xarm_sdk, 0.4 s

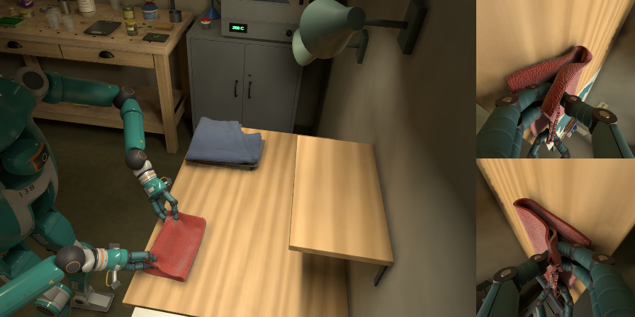R 514 -80 838, 66 50 -56, -64 -1 -77, 1, tips 0 -9 143, 12 8 145, -12 10 146. L 527 89 840, 67 -47 -57, 64 -1 77, 2, tips 0 9 144, 12 -12 147, -12 -8 146. Base. Camera 865 -614 1783, -13 74 -66, 98 20 3
right.set_servo_cartesian([514.4, -80.2, 838.1, -126.0, 18.3, -66.0])
right.set_gripper_position(4)
right.move_thumb(0.0, -8.6, 143.2)
right.move_index(11.5, 8.1, 145.1)
right.move_middle(-11.5, 10.2, 145.7)
left.set_servo_cartesian([526.9, 88.9, 840.4, 126.6, 16.9, 67.5])
left.set_gripper_position(12)
left.move_thumb(0.0, 8.9, 144.2)
left.move_index(11.5, -11.8, 147.2)
left.move_middle(-11.5, -8.1, 145.9)
base.move(0.0, 0.0, 0.0)

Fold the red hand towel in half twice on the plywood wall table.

right.set_servo_cartesian([516.2, -79.8, 841.1, -126.0, 18.3, -66.0])
right.set_gripper_position(0)
right.move_thumb(0.0, 1.4, 137.7)
right.move_index(11.5, 1.1, 141.6)
right.move_middle(-11.5, 1.8, 141.2)
left.set_servo_cartesian([529.6, 90.2, 843.3, 126.9, 17.4, 67.5])
left.set_gripper_position(0)
left.move_thumb(0.0, -2.6, 137.2)
left.move_index(11.5, 0.7, 140.7)
left.move_middle(-11.5, 0.4, 140.9)
